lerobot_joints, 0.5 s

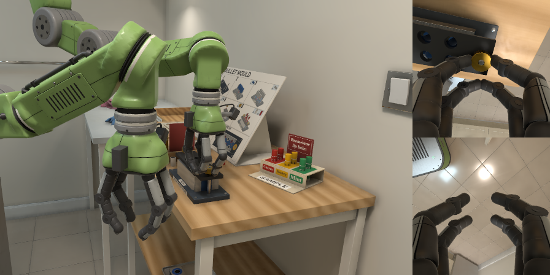R joints 11 19 -5 103 108 161 110, 495 -276 74, 0 0 -100, 98 -21 0, 28, tips 18 -22 147, 18 22 147, -18 22 147, -18 -22 147. L joints -24 20 41 36 139 120 -67, 566 -23 75, 0 0 -100, 63 -77 0, 19, tips 20 17 146, 18 -18 146, -18 -5 142, -18 5 142. Torso joints 825. Base. Camera 649 -741 346, -11 96 -26, 99 12 4
{"right_j1.pos": 10.6, "right_j2.pos": 19.2, "right_j3.pos": -5.0, "right_j4.pos": 103.2, "right_j5.pos": 108.2, "right_j6.pos": 161.2, "right_j7.pos": 109.9, "right_grip.pos": 22, "right_thumb_x.pos": 18.3, "right_thumb_y.pos": -22.3, "right_thumb_z.pos": 146.6, "right_index_x.pos": 18.4, "right_index_y.pos": 21.7, "right_index_z.pos": 146.5, "right_middle_x.pos": -18.4, "right_middle_y.pos": 21.6, "right_middle_z.pos": 146.7, "right_ring_x.pos": -18.4, "right_ring_y.pos": -21.8, "right_ring_z.pos": 146.6, "left_j1.pos": -24.4, "left_j2.pos": 20.2, "left_j3.pos": 41.1, "left_j4.pos": 36.1, "left_j5.pos": 139.2, "left_j6.pos": 120.2, "left_j7.pos": -67.3, "left_grip.pos": 15, "left_thumb_x.pos": 19.6, "left_thumb_y.pos": 17.2, "left_thumb_z.pos": 145.7, "left_index_x.pos": 18.4, "left_index_y.pos": -17.9, "left_index_z.pos": 146.1, "left_middle_x.pos": -18.4, "left_middle_y.pos": -5.1, "left_middle_z.pos": 141.6, "left_ring_x.pos": -18.4, "left_ring_y.pos": 4.7, "left_ring_z.pos": 141.8, "t1.pos": 825.3, "forward.pos": 0.0, "left.pos": 0.0, "turn_left.pos": 0.0}

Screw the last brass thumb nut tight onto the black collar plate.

{"right_j1.pos": 10.6, "right_j2.pos": 19.1, "right_j3.pos": -5.0, "right_j4.pos": 103.3, "right_j5.pos": 108.2, "right_j6.pos": 161.2, "right_j7.pos": 109.9, "right_grip.pos": 23, "right_thumb_x.pos": 18.3, "right_thumb_y.pos": -22.4, "right_thumb_z.pos": 146.7, "right_index_x.pos": 18.4, "right_index_y.pos": 22.5, "right_index_z.pos": 146.4, "right_middle_x.pos": -18.4, "right_middle_y.pos": 22.0, "right_middle_z.pos": 146.8, "right_ring_x.pos": -18.4, "right_ring_y.pos": -21.7, "right_ring_z.pos": 146.8, "left_j1.pos": -24.3, "left_j2.pos": 19.2, "left_j3.pos": 43.0, "left_j4.pos": 35.3, "left_j5.pos": 138.9, "left_j6.pos": 120.3, "left_j7.pos": -76.7, "left_grip.pos": 4, "left_thumb_x.pos": 18.3, "left_thumb_y.pos": -9.6, "left_thumb_z.pos": 132.2, "left_index_x.pos": 20.4, "left_index_y.pos": 21.1, "left_index_z.pos": 123.1, "left_middle_x.pos": -18.4, "left_middle_y.pos": 19.4, "left_middle_z.pos": 126.6, "left_ring_x.pos": -18.4, "left_ring_y.pos": -20.5, "left_ring_z.pos": 126.0, "t1.pos": 825.5, "forward.pos": 0.1, "left.pos": 0.0, "turn_left.pos": 0.0}
